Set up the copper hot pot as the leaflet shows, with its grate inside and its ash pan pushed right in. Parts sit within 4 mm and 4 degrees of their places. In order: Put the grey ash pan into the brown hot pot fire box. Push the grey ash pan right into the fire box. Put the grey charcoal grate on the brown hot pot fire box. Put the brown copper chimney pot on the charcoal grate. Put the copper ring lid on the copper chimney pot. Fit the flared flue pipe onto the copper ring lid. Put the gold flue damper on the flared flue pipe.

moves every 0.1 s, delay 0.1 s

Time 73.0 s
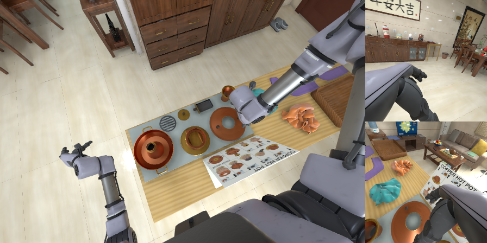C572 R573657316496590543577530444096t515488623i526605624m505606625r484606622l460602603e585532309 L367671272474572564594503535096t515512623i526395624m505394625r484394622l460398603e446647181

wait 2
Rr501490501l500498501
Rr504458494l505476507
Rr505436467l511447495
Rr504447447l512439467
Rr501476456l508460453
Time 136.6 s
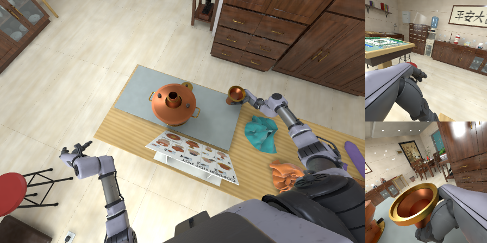C571 R579689354413549499499501600051t514512624i523577625m505579626r488541557l473539553e627625260 L373676277474572564594503534096t515512623i526395624m505394625r484394622l460398603e452652185

R464461498499487503500
R464459499499487503500
R467458499500488502500t505531494r500501499l500501499
R468458498500488502500
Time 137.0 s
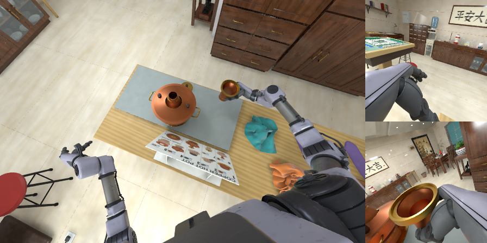C571 R564672352413546483481501598051t514512624i523577625m505579626r488542557l472539551e628623262 L373676277474572564594503534096t515512623i526395624m505394625r484394622l460398603e452652185

R466458497500488502500
R463462496499489502500
R458467495499489502500
R455474495500489502500
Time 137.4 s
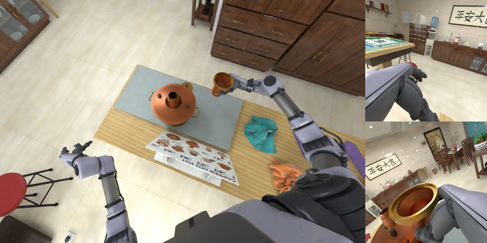C572 R542654344416544468465502594051t515512624i523577625m505579625r488543556l472540550e617624261 L367675271475572564594503534096t515512623i526395624m505394625r484394622l460398603e445651180

R451479494500489502500
R448483493500489502500
R447487493499490502500
R448490493499491502500
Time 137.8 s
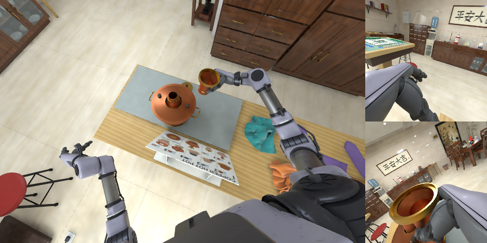C571 R528647347421541454450501587051t515512625i523577625m505579625r488543556l472540550e605635272 L373676277474572564594503534096t515512623i526395624m505394625r484394622l460398603e452652185

R448492493500491502500
R448494493500492501500
R450497493500494501500
R457500494500496500500
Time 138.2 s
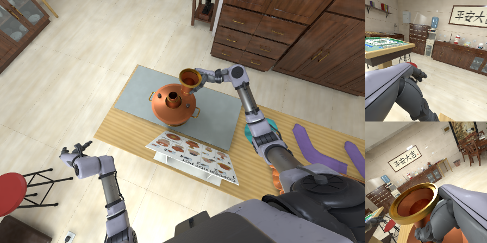C571 R506644343427539444440500580051t515512625i523578625m505579625r488543556l472540550e582642275 L373676277474572564594503534096t515512623i526395624m505394625r484394622l460398603e452652185

R471502496
R483504497500499500500
R493503499
Rt502530494
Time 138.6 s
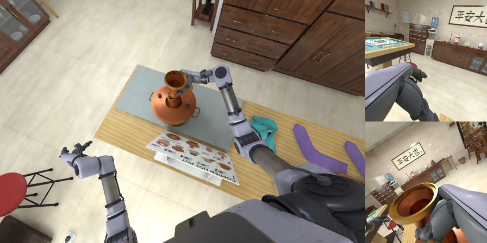C571 R495645341428539442437500578051t515512625i523578625m505579625r488543556l472540550e572643275 L373676277474572564594503534096t515512623i526395624m505394625r484394622l460398603e452652185

hold
R500500500
hold
hold
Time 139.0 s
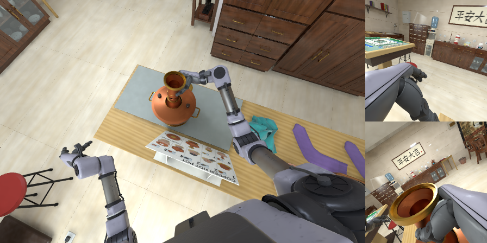C571 R495645341428539442437500578051t514512624i523577625m505579625r488543556l472540550e572643274 L373676277474572564594503534096t515512623i526395624m505394625r484394622l460398603e452652185

R499499499502500497500
R498499498503501495500
R498503498502501496500t505530494
R500507499
